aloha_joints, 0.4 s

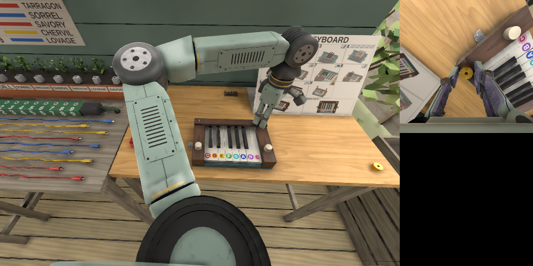R joints -30 108 82 108 71 92 51, 636 -209 81, 0 0 -100, -75 66 0, 33. Torso joints 572. Base. Camera 231 3 495, 62 3 -78, 4 -100 0
[-0.517, 1.879, 1.435, 1.886, 1.236, 1.603, 0.897, 0.28, 0.572, 0.000, 0.000, 0.000]

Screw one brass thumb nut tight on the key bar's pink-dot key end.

[-0.522, 1.915, 1.460, 1.885, 1.207, 1.568, -0.086, 0.28, 0.573, 0.000, 0.000, 0.000]
